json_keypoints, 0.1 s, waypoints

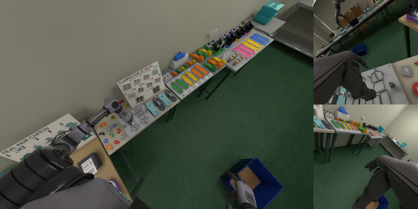R 296 -373 259, 0 0 -100, 100 0 0, 96, tips 15 -12 123, 26 105 124, 5 106 125, -16 106 122, -40 102 103. L 303 362 139, 0 1 -100, 3 100 1, 43, tips 15 -6 125, 24 -84 126, 5 -44 74, -11 -40 66, -27 -38 60. Base. Head 32 64. Camera 213 33 957, 37 23 -90, 53 -85 0
{"right": {"points": [296.4, -373.0, 379.1, 238.3, -372.9, 259.1, 354.3, -372.9, 259.0], "thumb": [15.0, -12.0, 123.1], "index": [25.9, 105.4, 124.4], "middle": [5.0, 106.3, 125.3], "ring": [-16.1, 106.2, 121.7], "little": [-39.7, 102.0, 103.2]}, "left": {"points": [302.4, 361.6, 259.0, 303.8, 394.0, 139.3, 302.1, 331.0, 138.8], "thumb": [15.2, -5.9, 124.6], "index": [23.9, -84.2, 125.5], "middle": [5.0, -43.7, 74.3], "ring": [-11.3, -39.8, 66.3], "little": [-27.0, -37.6, 59.5]}, "base": [0.0, 0.0, 0.000], "head": [0.557, 1.116]}

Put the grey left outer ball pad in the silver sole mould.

{"right": {"points": [296.3, -373.0, 379.1, 238.4, -373.1, 259.1, 354.4, -373.0, 259.1]}, "left": {"points": [272.6, 361.5, 255.4, 277.2, 388.9, 135.5, 268.1, 335.0, 135.3], "thumb": [15.2, -15.3, 124.5], "index": [22.9, -71.2, 124.6], "middle": [5.0, -43.7, 72.4], "ring": [-11.3, -39.8, 64.3], "little": [-26.8, -37.7, 59.4]}, "base": [0.0, 0.4, -0.001], "head": [0.553, 1.116]}
